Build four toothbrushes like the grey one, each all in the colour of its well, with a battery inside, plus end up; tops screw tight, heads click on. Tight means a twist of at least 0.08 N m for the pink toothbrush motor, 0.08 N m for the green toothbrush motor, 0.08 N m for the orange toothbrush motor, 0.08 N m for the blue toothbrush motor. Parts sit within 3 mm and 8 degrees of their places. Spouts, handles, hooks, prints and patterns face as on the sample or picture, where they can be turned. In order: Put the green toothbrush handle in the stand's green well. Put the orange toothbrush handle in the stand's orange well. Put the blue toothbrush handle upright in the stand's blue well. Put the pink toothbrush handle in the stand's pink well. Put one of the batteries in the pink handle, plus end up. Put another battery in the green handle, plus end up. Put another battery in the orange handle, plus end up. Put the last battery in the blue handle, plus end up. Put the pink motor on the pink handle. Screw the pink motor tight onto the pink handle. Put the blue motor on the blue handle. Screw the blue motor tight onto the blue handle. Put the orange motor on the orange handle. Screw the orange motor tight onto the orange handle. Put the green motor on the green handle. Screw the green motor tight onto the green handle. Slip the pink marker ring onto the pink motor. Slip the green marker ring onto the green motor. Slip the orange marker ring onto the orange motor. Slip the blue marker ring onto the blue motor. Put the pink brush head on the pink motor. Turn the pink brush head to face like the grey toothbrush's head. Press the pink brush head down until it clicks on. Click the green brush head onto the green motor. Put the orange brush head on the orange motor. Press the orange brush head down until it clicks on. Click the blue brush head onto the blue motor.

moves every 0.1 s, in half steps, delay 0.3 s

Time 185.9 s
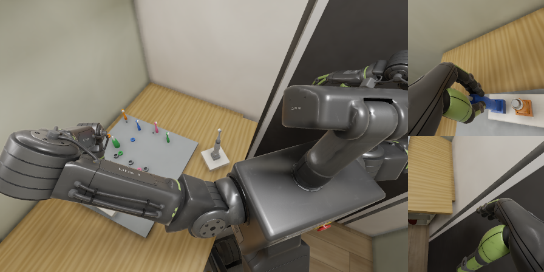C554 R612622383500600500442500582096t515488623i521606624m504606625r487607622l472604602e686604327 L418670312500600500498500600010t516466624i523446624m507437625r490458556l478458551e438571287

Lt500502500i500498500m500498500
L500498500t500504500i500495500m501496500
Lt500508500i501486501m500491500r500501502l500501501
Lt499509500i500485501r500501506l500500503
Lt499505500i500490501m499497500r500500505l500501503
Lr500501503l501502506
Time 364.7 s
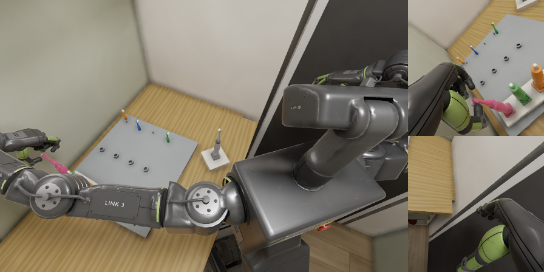C554 R612622383500600500442500582096t515488623i521606624m504606625r487607622l472604602e686604327 L375650335500600500438500421016t517475606i517431608m506457574r490460566l479461559e425612292

Lt500499500i500505500
Lt500499500i501505500
Lt500497500i501505500
Lt500496500i501505500
L502496500t500496500i500505500
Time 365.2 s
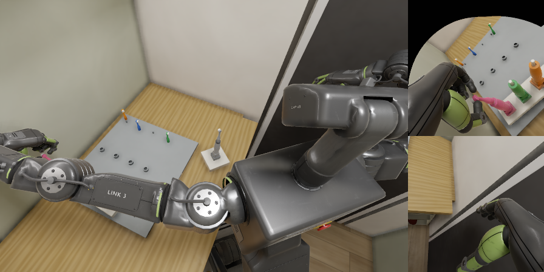C554 R612622383500600500442500582096t515488623i521606624m504606625r487607622l472604602e686604327 L375650335500600500436500423007t518470606i518439608m506457574r490460566l479461559e426610298

Lt500497500i500505500
L502496498t500500499i500502499
Lt501498498i501504497m500500498r500499498l500500499
Lt501494496i501506495m500500497r500500497l500500497
Lm500500497l501500497
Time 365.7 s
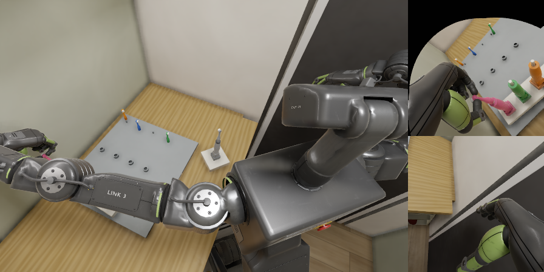C554 R612622384500600500442500582096t515488623i521606624m504606625r487607622l472604602e686604327 L375650335500600500436500423002t517467607i518443609m506457574r490460566l479461559e426609298

Lt500495498i501505498m500500497r500500497
Lt500497499i501504499m500500497r500500497l501499498
Lm500500497l500500498
Lm500500497r500500497l500500498
Lm500500497r500499498l500500498
hold
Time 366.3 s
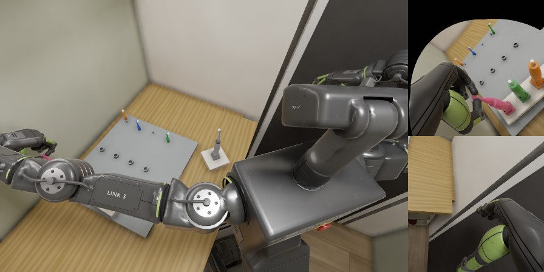C554 R612622383500600500442500582096t515488623i521606624m504606625r487607622l472604602e686604327 L375650335500600500436500423001t518466606i519444608m506457569r490460561l479460555e426609297

Li500504497m500499498r500499499l500499499
Lr500499499l500499499
Lt500497498r500499498
L502498500t500496498i501505497
L504500501t500492496i502508495
L506502501t500491495i502510494m500499499r499499499l500499499
L506506499t501490495i502511494m500499498
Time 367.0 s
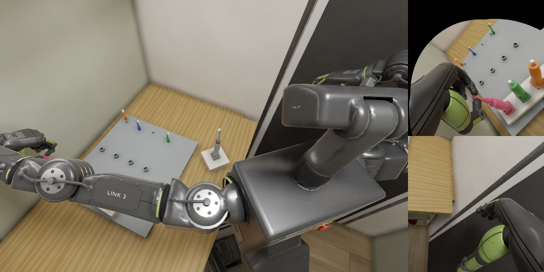C554 R612622383500600500442500582096t515488623i521606624m504606625r487607622l472604602e686604327 L375650335500600500436500423001t518466606i519444608m506456565r490458558l478459552e426609297

L506510499t501491496
L502512498t501491497i502511494r500499499
L500512498t501490496i502510494
Lt502489495i502511494
Lt501489495i501510494l500500499
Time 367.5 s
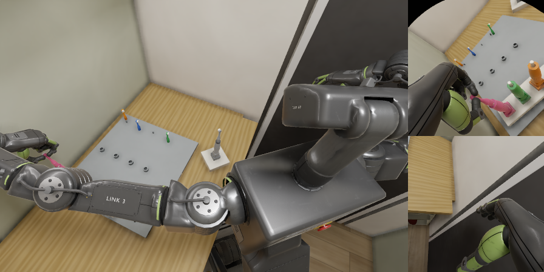C554 R612622383500600500442500582096t515488623i521606624m504606625r487607622l472604602e686604327 L376652335500600500436500424000t518461604i520449606m506455563r490457557l478458552e425613292

Lt501493497i501507496m500500499r500500499
Lt501493498
hold
L502492500
L502488500t501493497
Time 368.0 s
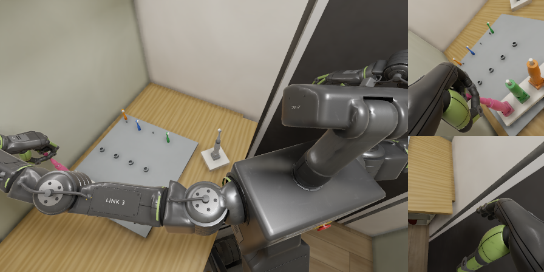C554 R612622383500600500442500582096t515488623i521606624m504606625r487607622l472604602e686604327 L376653335500600500436500423000t517460605i520450607m506455562r490457556l478458551e425613292

L502490500t502492496i502508495
Lt501493497i501507496
hold
hold
L502496500t501495497i499506496m500500501r500500501l500500501
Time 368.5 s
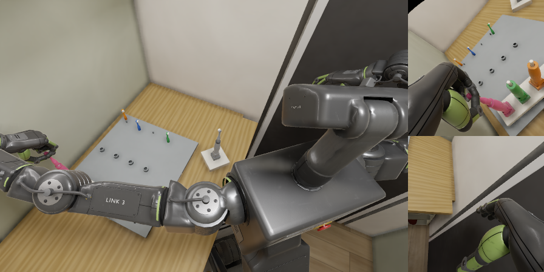C554 R612622383500600500442500582096t515488623i521606624m504606625r487607622l472604602e686604327 L376652335500600500436500423000t517459605i520450607m506455562r490457555l478458550e425613292

Lt500503500i497497499m500501505r500500503l501501503
L500496502t500513501i497486500m500503508r500502508l501502507
L499496504t500515503i498481501m500501508r500502505l501503506
L499496504t500513501i498484501m500500506r500501503l501501505
Li498492500m500499505r500500502l501501503
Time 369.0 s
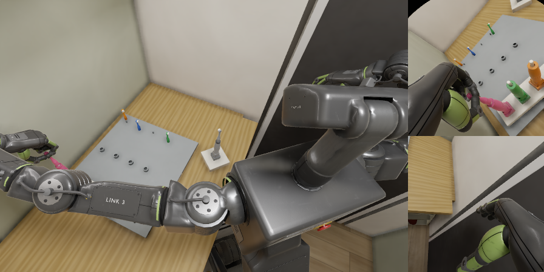C554 R612622383500600500442500582096t515488623i521606624m504606625r487607622l472604602e686604327 L376651335500600500436500423000t517463605i520446607m506456567r490458559l478459554e425612293

L502494500
L502492498r500500502
L502490498r500500502l500500501
L502490500
L502492500r500501501
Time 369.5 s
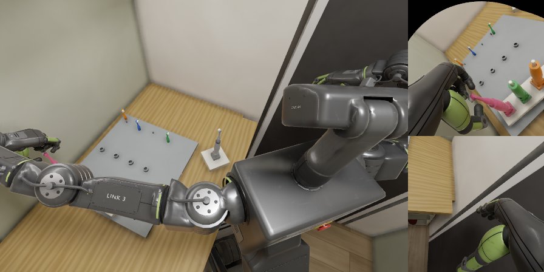C554 R612622383500600500442500582096t515488623i521606624m504606625r487607622l472604602e686604327 L375651335500600500436500423017t517476606i517431607m506456574r490459564l479461559e425611295

Lr500501501
hold
hold
L500500502500504502500t500495500i500505500e508482538
L502498502e511476546
L504496503500502500500e506488525
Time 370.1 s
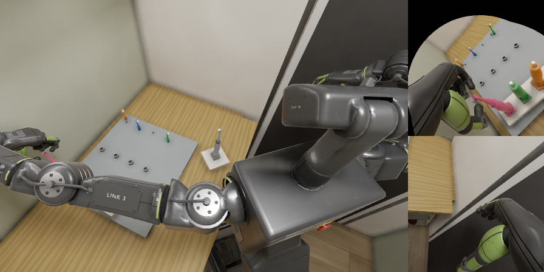C554 R612622384500600500442500582096t515488623i521606624m504606625r487607622l472604602e686604327 L375650335500600500436500423018t517476606i517431607m506456574r490460566l479461560e425610296

Lt500498500i500505500
hold
Lt500503500i501505500
L502498500i501505500
Lt500503500i501505500
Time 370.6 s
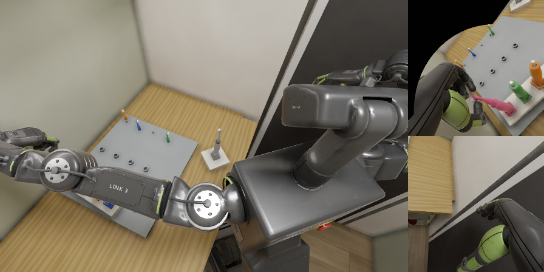C554 R612622384500600500442500582096t515488623i521606624m504606625r487607622l472604602e686604328 L375650335500600500434500425009t517471606i518437608m506456574r490460566l479461560e427607302

Li500505500
Li500505500
Li500505500
Li500503500
Lt500496499i500502498m500500499r500500499l500500499
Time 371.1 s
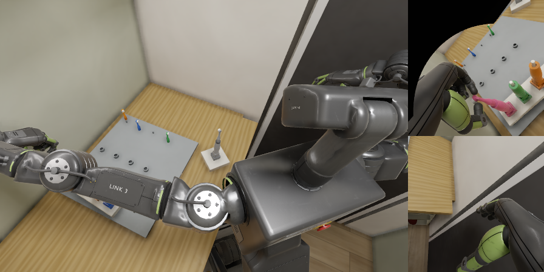C554 R612622384500600500442500582096t515488623i521606624m504606625r487607622l472604602e686604327 L375650336500600500434500425009t517474606i519444608m506456574r490460566l479461560e427607302

Lt500497500i500503500m500500501r500500501
Lt500495500i500502500m500500501r500500501
L500498500500498500500t500498500i498488500m500500501r500500501e495510481
L498498498500490500500i498486499
L497498495500482500500i498486498l500500501
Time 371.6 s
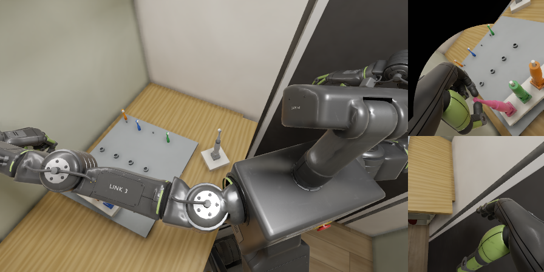C554 R612622384500600500442500582096t515488623i521606624m504606625r487607622l472604602e686604327 L375650336500600500434500425004t517471606i519447608m506457574r490460566l479461559e427607302

L499498496500478500500i499497500
L500498498500476500500i500502500
L498498498500468502500
L498500500500466502500
L500498500502478500500i500501500
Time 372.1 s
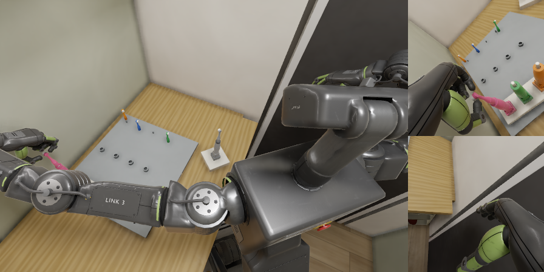C554 R612622383500600500442500582096t515488623i521606624m504606625r487607622l472604602e686604327 L375650335500600499445500417010t517469606i517433607m506457575r490460567l478461560e424613287

hold
hold
hold
hold
Lt500496500i500505500
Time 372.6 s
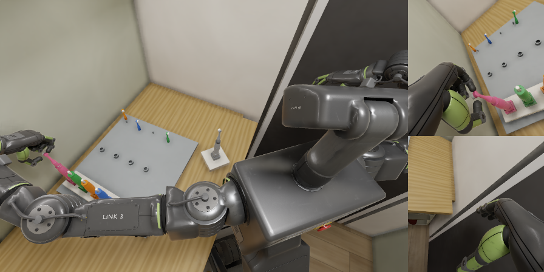C554 R612622383500600500442500582096t515488623i521606624m504606625r487607622l472604602e686604327 L374650335500600500461500408008t517469606i518436608m506457575r490460567l478461560e424615279

L502498500
L502500500
Lt500498500i501505500
Li500501500
Lt500501499i500502499m500500499r500500499l501500499
Lt501499498i501503498m500500497r500500497l501499498
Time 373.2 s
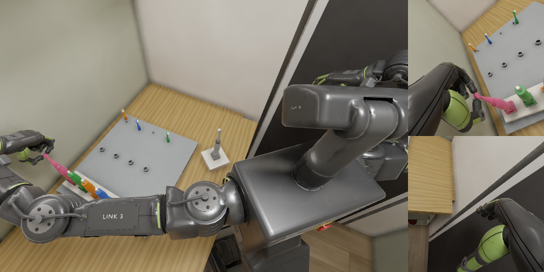C554 R612622383500600500442500582096t515488623i521606624m504606625r487607622l472604602e686604327 L374650335500600500461500408003t517466606i518440608m506457575r490460567l478461560e424615279

Lt501497497i501505497l501500497
Lt501497498i501504498m500500497r500500497l501500497
Lt500495499i500505499m500500497r500500497l501500497
Lt500496499m500500497r500500497
Li501505498m500500497r500500497l500500498
Lt500495498m500500497r500500497l500500498
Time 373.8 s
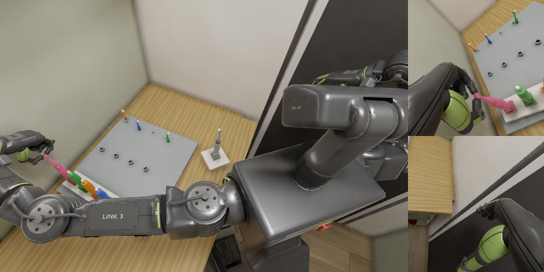C554 R612622383500600500442500582096t515488623i521606624m504606625r487607622l472604602e686604327 L374651335500600500461500408001t518465605i519443607m506456571r490460563l479461557e424615279

hold
Lm500500497r500499497l500499498
hold
Lm500500497l500499498
L502498500500496500500
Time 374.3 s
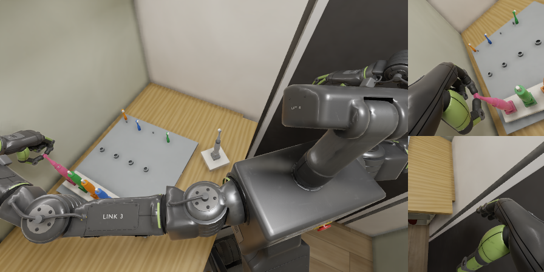C554 R612622383500600500442500582096t515488623i521606624m504606625r487607622l472604602e686604327 L374650335500600500461500408001t517465606i519443608m506456567r491460559l479461554e424615279

L502498500500482500500t501495498m500499498r499499499l500499499
L502496500500468500500
L502496498500454500500
L502498498500446500500r500498499l500499500
L505498497500444500500
